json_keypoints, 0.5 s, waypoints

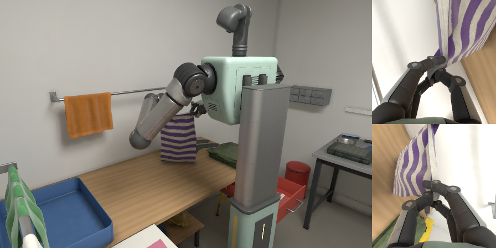R 515 -71 1174, 83 11 -55, 56 -22 80, 0, tips 0 1 142, 23 -14 139, 0 13 149, -23 -12 140. L 623 92 1173, 74 -39 -55, -42 36 -83, 0, tips 0 -4 140, 23 13 140, 0 -14 151, -23 11 140. Base. Camera -689 721 1550, 81 -50 -30, -52 -85 1
{"right": {"points": [414.9, -85.1, 1239.8, 509.0, -69.2, 1166.3, 520.1, -73.6, 1182.3], "thumb": [0.0, 1.1, 142.3], "index": [23.0, -13.7, 138.8], "middle": [0.0, 13.2, 149.4], "ring": [-23.0, -11.6, 139.9]}, "left": {"points": [534.1, 139.5, 1238.6, 618.5, 96.1, 1164.6, 627.0, 88.8, 1181.2], "thumb": [0.0, -3.5, 140.5], "index": [23.0, 12.8, 140.2], "middle": [0.0, -13.7, 150.7], "ring": [-23.0, 10.8, 139.8]}, "base": [0.0, 0.0, 0.000]}

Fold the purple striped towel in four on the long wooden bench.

{"right": {"points": [379.6, -56.2, 1228.4, 467.2, -39.9, 1147.5, 479.6, -44.4, 1162.5], "thumb": [0.0, 21.9, 127.0], "index": [23.0, -14.4, 138.3], "middle": [0.0, -12.6, 138.1], "ring": [-23.0, -11.7, 139.9]}, "left": {"points": [499.3, 165.6, 1227.9, 577.5, 124.4, 1146.2, 587.2, 116.6, 1161.8], "thumb": [0.0, -21.5, 128.4], "index": [23.0, 14.1, 139.5], "middle": [0.0, 15.3, 137.5], "ring": [-23.0, 12.1, 139.8]}, "base": [0.2, 0.1, 0.000]}
